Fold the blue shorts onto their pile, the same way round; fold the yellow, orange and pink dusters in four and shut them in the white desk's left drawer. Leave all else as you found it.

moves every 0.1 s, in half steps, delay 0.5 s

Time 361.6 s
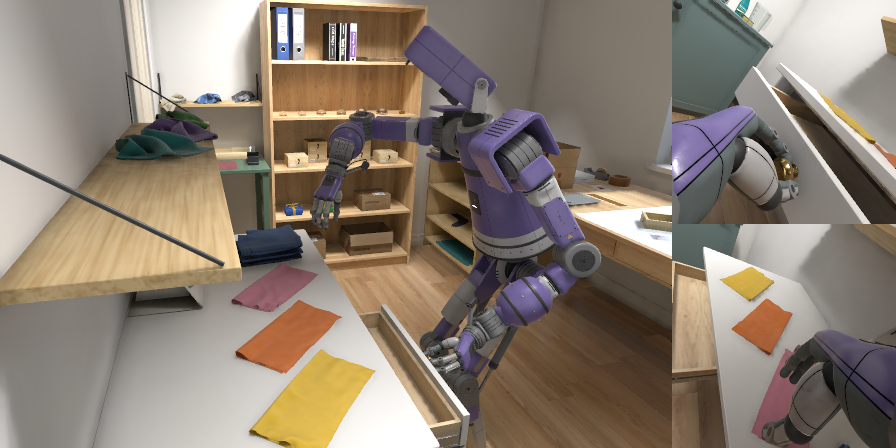C520 R496622591500600500456500410058t515510624i521583625m504583625r487584622e523564686 L560686509404529497497500600021t515471623i521437625m505433625r487440622e660626541

L527502502
L529502503
L529502503
L527502502
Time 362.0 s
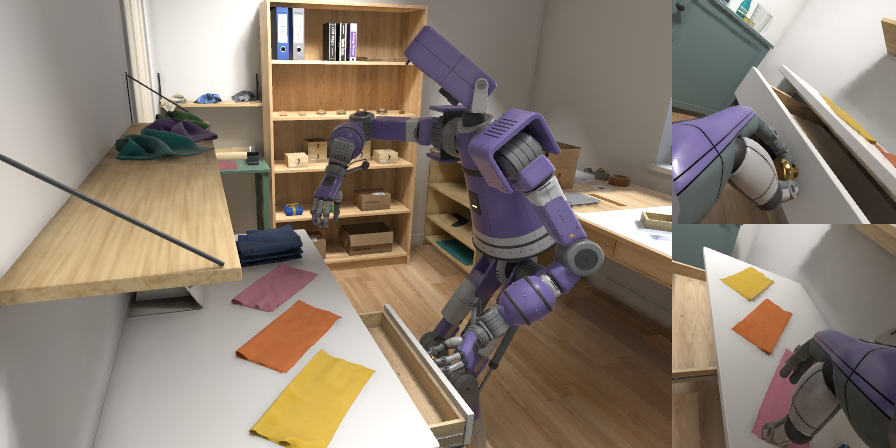C520 R496622591500600500456500410058t515510624i521583625m504583625r487584622e523564686 L562686509404529497497500600021t515471623i521437625m505433625r487440622e662625541

L526502503
L526502503
L527502502
L527502502
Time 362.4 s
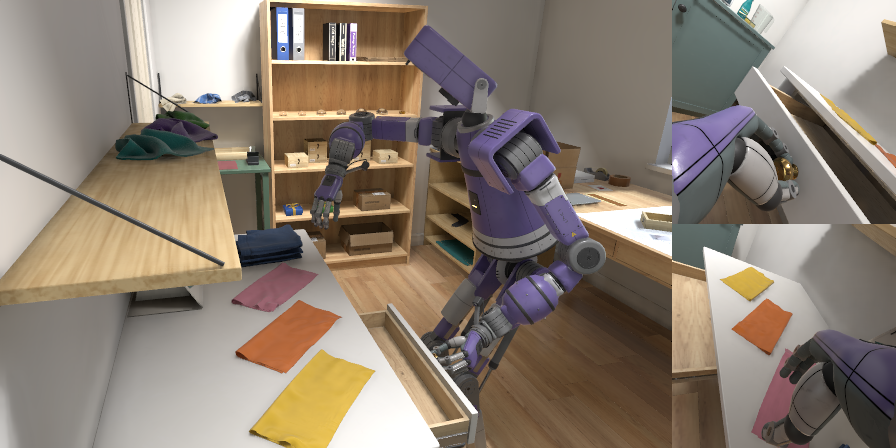C520 R496622591500600500456500410058t515510624i521583625m504583625r487584622e523564686 L565686510404529497497500600021t515471623i521437625m505433625r487440622e663624541

L526502503
L526500503
L526502503
L529502503
